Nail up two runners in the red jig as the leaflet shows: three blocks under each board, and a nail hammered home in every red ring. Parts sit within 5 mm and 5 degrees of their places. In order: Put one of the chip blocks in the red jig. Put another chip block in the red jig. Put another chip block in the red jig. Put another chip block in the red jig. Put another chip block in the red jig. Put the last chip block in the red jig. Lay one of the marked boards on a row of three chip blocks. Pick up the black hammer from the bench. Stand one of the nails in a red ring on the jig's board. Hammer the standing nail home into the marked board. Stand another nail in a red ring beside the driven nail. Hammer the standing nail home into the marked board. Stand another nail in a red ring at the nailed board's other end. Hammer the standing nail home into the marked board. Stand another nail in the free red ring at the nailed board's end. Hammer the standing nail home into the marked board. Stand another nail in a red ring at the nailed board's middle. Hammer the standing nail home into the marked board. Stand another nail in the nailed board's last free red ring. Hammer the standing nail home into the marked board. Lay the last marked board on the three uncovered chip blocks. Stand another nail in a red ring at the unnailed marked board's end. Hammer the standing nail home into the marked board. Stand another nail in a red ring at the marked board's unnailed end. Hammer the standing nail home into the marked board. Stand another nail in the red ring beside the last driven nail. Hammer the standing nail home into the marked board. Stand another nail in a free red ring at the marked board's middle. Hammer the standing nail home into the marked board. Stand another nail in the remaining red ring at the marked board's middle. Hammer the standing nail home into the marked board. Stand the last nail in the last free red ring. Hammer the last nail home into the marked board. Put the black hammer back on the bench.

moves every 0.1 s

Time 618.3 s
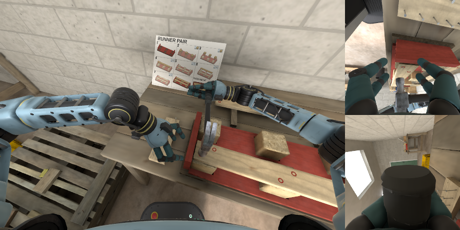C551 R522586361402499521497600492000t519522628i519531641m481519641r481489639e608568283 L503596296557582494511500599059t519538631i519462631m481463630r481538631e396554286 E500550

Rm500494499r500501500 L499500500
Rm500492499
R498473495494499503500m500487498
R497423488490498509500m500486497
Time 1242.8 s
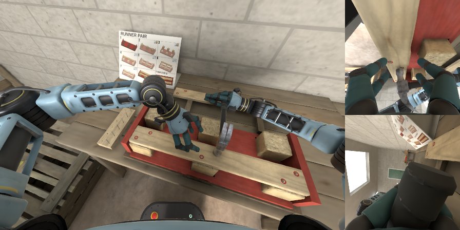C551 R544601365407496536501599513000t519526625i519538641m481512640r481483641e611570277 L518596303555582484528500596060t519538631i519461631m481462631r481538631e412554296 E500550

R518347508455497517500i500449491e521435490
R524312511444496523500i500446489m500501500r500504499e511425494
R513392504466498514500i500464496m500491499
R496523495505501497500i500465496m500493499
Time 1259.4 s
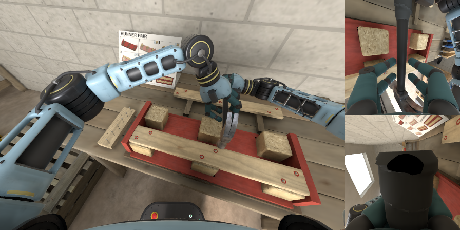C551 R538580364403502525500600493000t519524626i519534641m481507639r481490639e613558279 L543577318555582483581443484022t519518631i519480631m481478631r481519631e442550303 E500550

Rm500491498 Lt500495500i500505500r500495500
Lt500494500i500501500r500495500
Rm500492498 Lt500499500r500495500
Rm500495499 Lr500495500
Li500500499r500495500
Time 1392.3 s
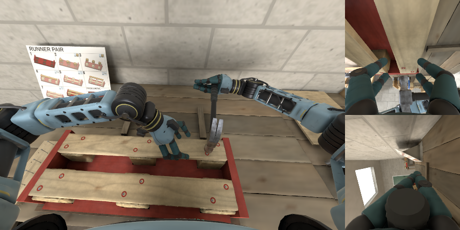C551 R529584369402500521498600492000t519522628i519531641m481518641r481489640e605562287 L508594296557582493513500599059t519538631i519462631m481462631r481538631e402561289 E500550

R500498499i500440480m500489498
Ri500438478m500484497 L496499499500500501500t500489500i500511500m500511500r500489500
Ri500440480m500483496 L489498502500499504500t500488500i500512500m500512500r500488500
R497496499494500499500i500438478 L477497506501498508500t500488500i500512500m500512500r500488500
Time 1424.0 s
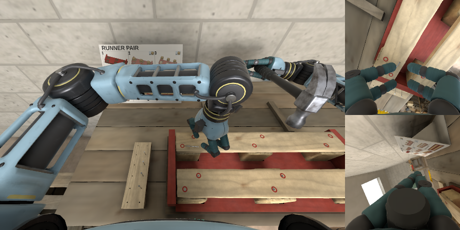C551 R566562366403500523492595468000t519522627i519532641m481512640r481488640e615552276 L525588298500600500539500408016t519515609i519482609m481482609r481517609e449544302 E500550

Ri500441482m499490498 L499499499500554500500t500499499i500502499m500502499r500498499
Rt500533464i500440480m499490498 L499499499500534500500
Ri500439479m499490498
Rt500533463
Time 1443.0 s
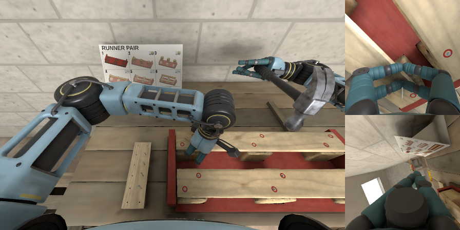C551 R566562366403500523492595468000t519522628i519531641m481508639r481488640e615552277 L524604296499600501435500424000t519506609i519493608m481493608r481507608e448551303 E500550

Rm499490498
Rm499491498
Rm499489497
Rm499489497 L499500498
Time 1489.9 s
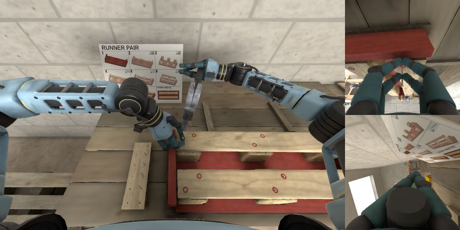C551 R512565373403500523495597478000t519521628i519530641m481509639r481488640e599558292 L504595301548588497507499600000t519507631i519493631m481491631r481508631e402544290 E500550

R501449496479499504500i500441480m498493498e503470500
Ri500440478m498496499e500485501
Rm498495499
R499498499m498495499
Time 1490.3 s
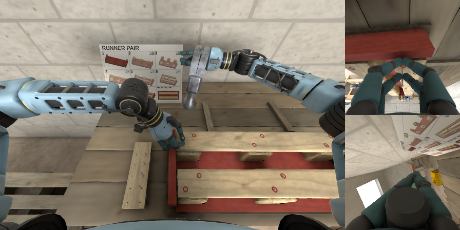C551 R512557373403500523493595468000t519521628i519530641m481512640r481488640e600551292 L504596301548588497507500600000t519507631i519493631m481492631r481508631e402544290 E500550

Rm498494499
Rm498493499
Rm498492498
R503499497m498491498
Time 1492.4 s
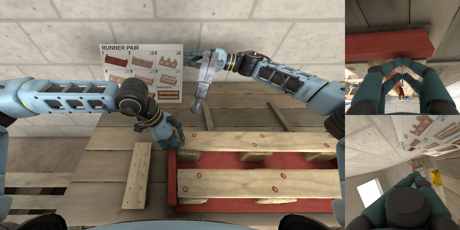C551 R515558372403500523493595469000t519520629i519529641m481507638r481488640e602551290 L504595301548588497507499600000t519507631i519493631m481492631r481508631e402544290 E500550

R485559503515501494500m498491498e485531509
R487614502533502489500m498492498e477562507
R494574500519501493500m498494499e487540503
R501480498490500502500m498496499e502487501
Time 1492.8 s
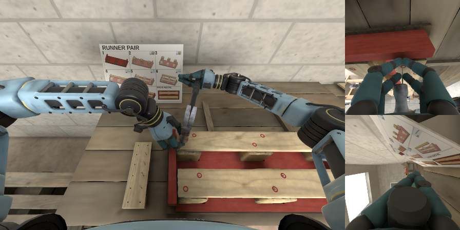C551 R511583374403500524499600495000t519521628i519529641m481503638r481488640e596566292 L504596301548588497507499600000t519507631i519493631m481490631r481508631e402544290 E500550

R504417495472500507500m498498500e513451500
R503417494471500506500m498499500e510453499
R502450496479500503500m498495499e504471499
Rm498494499e499486502
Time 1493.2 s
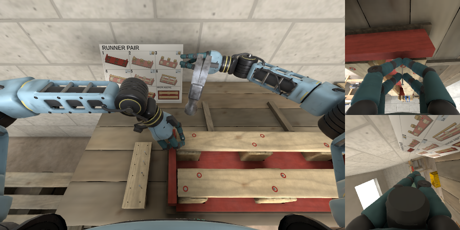C551 R513558373403500524493595470000t519520629i519529641m481512640r481488640e601552292 L504595301548588497507499600000t519507631i519493631m481492631r481508631e402544290 E500550

Rm498492498e498494502
R499498499m498492498e498497502
Rm498492498e498498502
Rm498492498e498497502
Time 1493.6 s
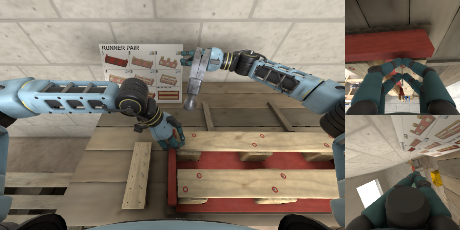C551 R513557373403500523493595469000t519521629i519529641m481512640r481488640e601551291 L504596301548588497507499600000t519507631i519493631m481492631r481508631e402544290 E500550

Rm498492498e498497502
Rm498492498e498497502
Rm498492498e498497502
Rm498491498e498497502
Rm498492498e498497502
Rm498492498e498497502
Rm498491498e498497502 L500499498
Rm498492499e498497502 L500499497
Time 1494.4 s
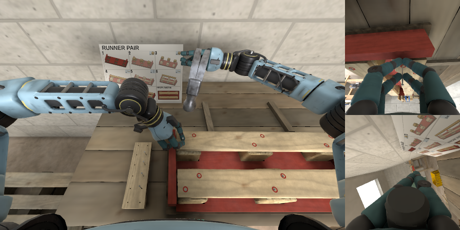C551 R513557373403500524493595469000t519521629i519529641m481509639r481488640e601551292 L504596301548588497507499600000t519507631i519493631m481492631r481508631e402544290 E500550

Rm498492499e498497502
Rm498493499e498497502 L499500497
Rm498494499e498497502 L499500497
Rm498494499e498497502
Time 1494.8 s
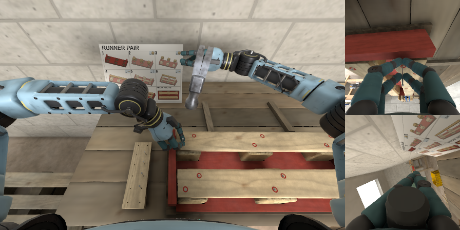C551 R513557373403500524493595469000t519520629i519529641m481514640r481488640e601551291 L504596301548588497507499600000t519507631i519493631m481492631r481508631e402544290 E500550

Rm498493499e498497502
Rm498492498e498497502
Rm498490498e498497502
Rm498490498e498496502
Rm498488497e498496502
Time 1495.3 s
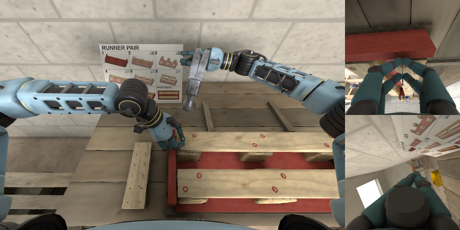C551 R513557373403500524493595469000t519521629i519529641m481514640r481488640e601551291 L504596300548588497507499600000t519507631i519493631m481492631r481508631e402543290 E500550

Rm498487497e498497502
Rm498488497e498497502
Rm498489497e498497502
Rm498489497e498497502
Rm498491498e498497502 L500499498
Rm498492498e498497502
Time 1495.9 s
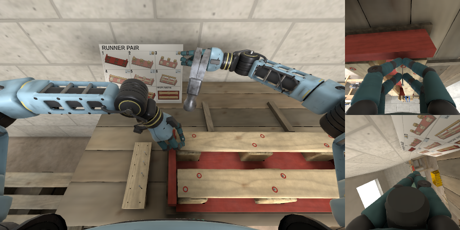C551 R513557373403500524493595469000t519520629i519529641m481508639r481488640e601551291 L504596300548588497507499600000t519507631i519493631m481492631r481508631e402544290 E500550

Rm498492499e498497502 L500499497
Rm498492498e498497502
Rm498491498e498497502 L499499497
R500498498m498491498e498497502 L499499497
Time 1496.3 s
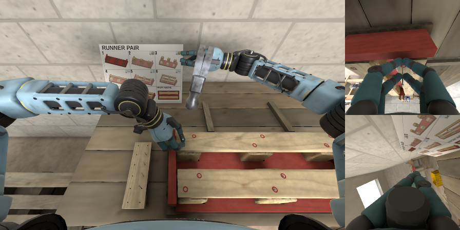C551 R513557373403500523493595469000t519520629i519529641m481511640r481488640e601551291 L504595300548588497507499600000t519507631i519493631m481492631r481508631e402543290 E500550

Rm498492498e498497502
Rm498491498e498497502
Rm498490498e498497502
Rm498489497e497497502
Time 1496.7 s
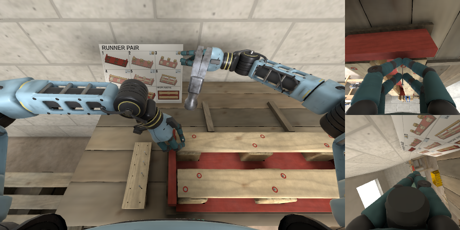C551 R513557373403500524493595469000t519520629i519529641m481512640r481488640e601551291 L504595300548588497507499600000t519507631i519493631m481492631r481508631e402543290 E500550

Rm498489498e497496502
Rm498488497e497496503
Rm498490497e498497503
Rm498490498e498497502
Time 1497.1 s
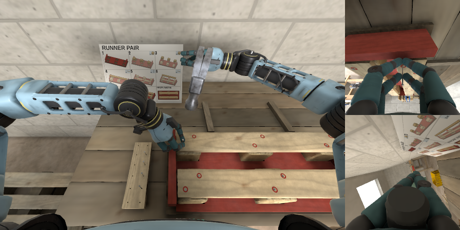C551 R513557373403500523493595469000t519520629i519529641m481510639r481488640e601551291 L504596300548588497507499600000t519507631i519493631m481492631r481508631e402543290 E500550

Rm498490498e498497502
Rm498491498e498497502 Lr500498499
Rm498490498e497497502 Lt500502500i500498500m500499500r500501500
Rm498491498e497497502 Lt500506500i500495500m500495500r500504500
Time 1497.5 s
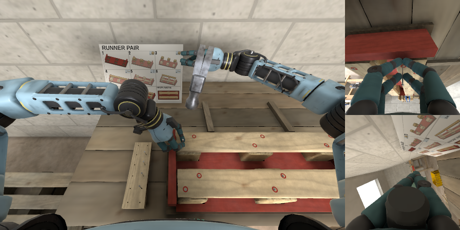C551 R513557373403500523493595469000t519520629i519529641m481513640r481488640e601551291 L504595300548588497507499600000t519508631i519492631m481491631r481509631e402543290 E500550

Rm498490498e497497502 Lt500507500i500493500m500494500r500505500
Rm498489498e498497502
Rm498489497e498497502 Li500497500
Rm498489497e498497502 L494499499t500510500i500490500m500490500r500511500
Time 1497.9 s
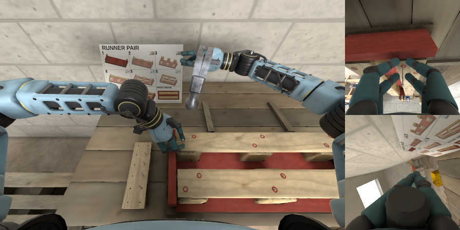C551 R513558373403500523493595469000t519520629i519529641m481512640r481488640e601552291 L504596300548588497507499600011t519514631i519486631m481486631r481513631e402543290 E500550

Rm498490497e498496502 L483496500500500499500t500521500i500479500m500478500r500522500
R499500498m498489497e498497502 L469491501500500496500t500522500i500477500m500477500r500523500
R498502498497500499500m498488496e498498502 L454485501499500491500m500484500
R496508497500500499500m498488496e496504504 L454484501499500490500
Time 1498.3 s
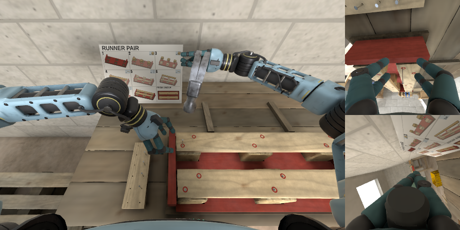C551 R513558373403500523493595470000t519521629i519529641m481507638r481488640e601552291 L493592300553584497507499600057t519537631i519464631m481464631r481536631e392545282 E500550

R495515497505500498500m498489497e497508502 L469488501499500493500
R494521498508500497500m498491498e495511503 L487495500
R495526499511500496500m498492498e495513502
R496523499509500496500m498492498e495512502
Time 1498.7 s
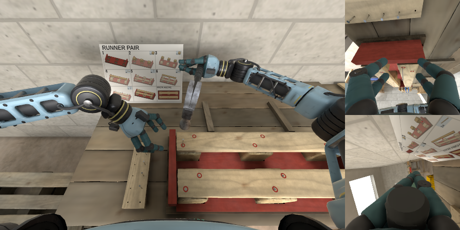C551 R511566373403500523496599486000t519520629i519529641m481506638r481488640e600556292 L487590301557582496507500600060t519538631i519462631m481462631r481538631e385547273 E500550

R497514497504500497500m498492498e496506503
R498504497m498492498e499500500
Rm498492498e499497501
Rm498493498e499497501
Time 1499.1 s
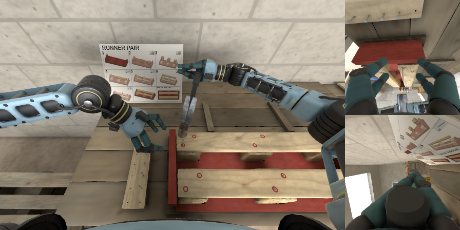C551 R510569373403500524498600492000t519520629i519529641m481508639r481488640e599558292 L488590301557582496507500600060t519538631i519462631m481462631r481538631e386547273 E500550

Rm498493499e498496502 L500499499
Rm498493499
Rm498493499
R500492499494500501500m498493499
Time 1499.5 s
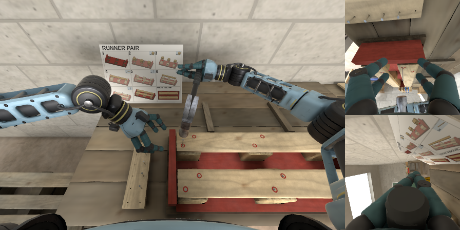C551 R510569373403500524498600491000t519520629i519529641m481513640r481488640e599558292 L487590301557582496507500600060t519538631i519462631m481462631r481538631e385547273 E500550

R500479500493500502500m498490498e499491502
R504442503482499506500m498489498e499470504
R512383509461497511500m498488498e491437506
R512392508461497510500m498487497e490440504
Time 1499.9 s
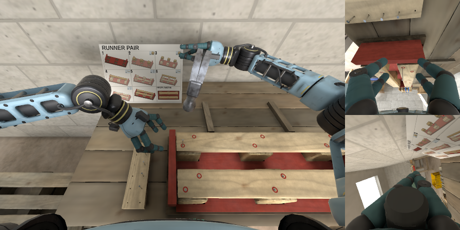C551 R513544375403496522490595470000t519520629i519529641m481515641r481488640e599550293 L487590301557582496507500600060t519538631i519462631m481462631r481538631e385546273 E500550

R500493497493500500500m498486497e499495501
R485614487532504489500m498489497e502561499
R477686483557506483500m498497499e493603496
R482642485545505487500m500505501e489579495
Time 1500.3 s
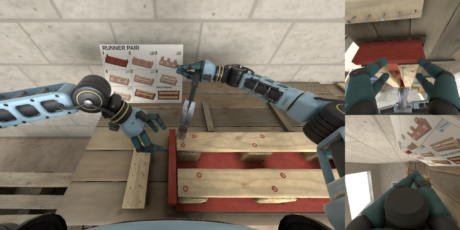C551 R509570373403498523497600496000t519520629i519529641m481505638r481488640e598560293 L487590301557582496507500600060t519538631i519462631m481462631r481538631e385547274 E500550

R499512496503501498500m500504501e501506498
R514387506462497509500m500504501e510433505
R524317513439495515500e502399508
R519358508449495513500e494423505
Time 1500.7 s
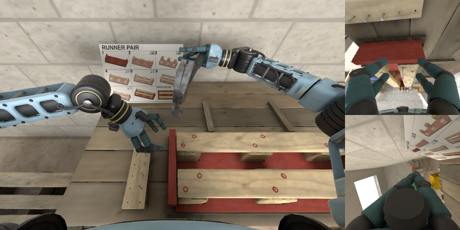C551 R511554374403497523492598480000t519520629i519529641m481520641r481488640e599551293 L487590300557582496507500600060t519538631i519462631m481462631r481538631e385546273 E500550

R502486497490499501500m500489499e499490501
R485613489532503490500m500491499e501560498
R477685484558506484500e492602495
R483640485546505487500m500499500e489580494
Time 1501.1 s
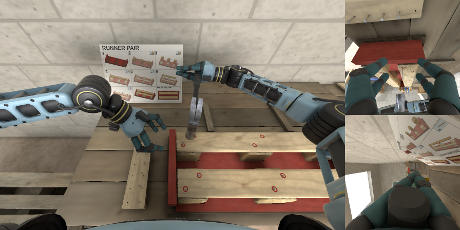C551 R508580372403498524499600505000t519521629i519529641m481512640r481488640e597560293 L487590301557582496507500600060t519538631i519462631m481462631r481538631e385547273 E500550

R498511495504502498500m500498499e501506499
R513386506462498508500m500499500e511433505
R523317513441496515500r500502500e504398506
R518359508452497512500i500445481r500501500e496423505
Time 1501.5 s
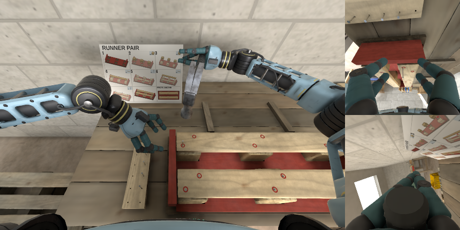C551 R512547375403497522490595469000t519520629i519529641m481519641r481487640e599552293 L487590301557582496507500600060t519538631i519462631m481462631r481538631e385546273 E500550

R502484497491500501500i500458490m500494499e500489500 Le500501501
R486612488533503489500i500456489m500494499e501558499
R477684484559506483500i500452488m500496499e492601495
R482640485547505487500m500497499e488580494
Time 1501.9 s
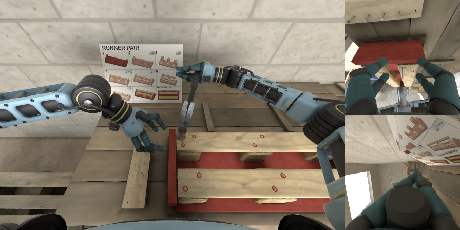C551 R508580372403499524500600504000t519522628i519532641m481514640r481488640e598560293 L487590301557582496507500600060t519538631i519462631m481462631r481538631e385547273 E500550

R499511495504501499500i500447485e501507498
R511424503473498505500i500444483e510454503
R512432504472498503500i500442482e509454503
R506481501483499499500i500441480m500494499e501480502
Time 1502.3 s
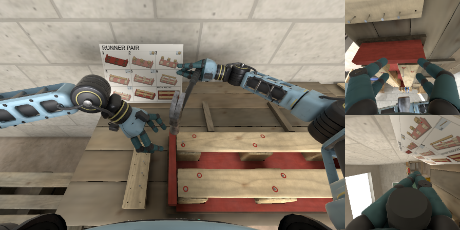C551 R510568373403500524498599489000t519522628i519531641m481515640r481488640e599558293 L488590301557582496507499600060t519538631i519462631m481462631r481538631e386547274 E500550

R502510500m500494499e496497504
R501508501497500498500i500439478m500496500e498500501
Ri500440480m500491499e499497501
R500497497496500500500i500439478m500489499e499497501
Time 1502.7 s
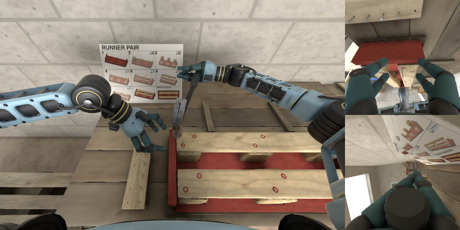C551 R510571373403503524500599490000t519521628i519530641m481520641r481488640e599558292 L487590301557582496507500600060t519538631i519462631m481462631r481538631e386547273 E500550

Ri500441480e498497502
Ri500439478m500487498
hold
R500493499495500502500m500485498
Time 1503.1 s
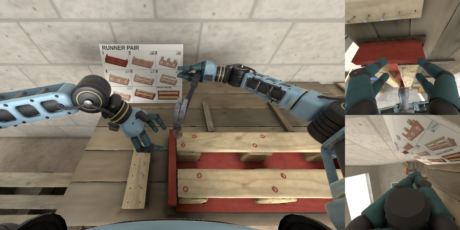C551 R510571373403502523500600490000t519521628i519530641m481518641r481488640e599558292 L487590301557582496507500600060t519538631i519462631m481462631r481538631e385547273 E500550

R500482500494500504500m500481496e499495501
R504445504483499509500m500480496e497477505
R513384510461497514500m500482496e492442506
R512392508462497511500m500481496e492443504
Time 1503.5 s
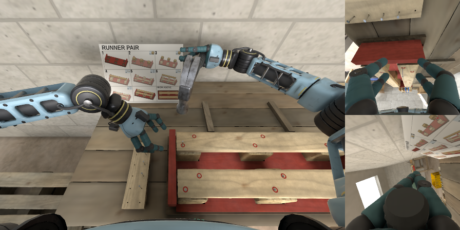C551 R513547376402496522489595470000t519521628i519530641m481515640r481488640e598551293 L487590301557582496507500600060t519538631i519462631m481462631r481538631e385547273 E500550

R499494497494500501500m500480495e498496501 Le501499501
R484616487532504489500m500483495e499562499
R477689483558506483500m500490497e487604497
R483644485546505487500m500503501r500501500e485582494
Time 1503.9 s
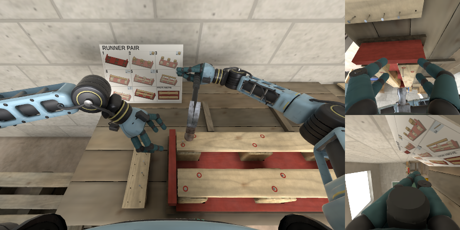C551 R508582373403497524499600506000t519521628i519530641m481501638r481487640e597562293 L487590301557582496507500600060t519538631i519462631m481462631r481538631e385546273 E500550

R498514496503502499500m500504501e501506498
R513386506462497509500m500506501e513433505
R523315512441496515500m500506501r500505499e509399505
R518356508451496512500i500449484m500501500r500503499e499425503
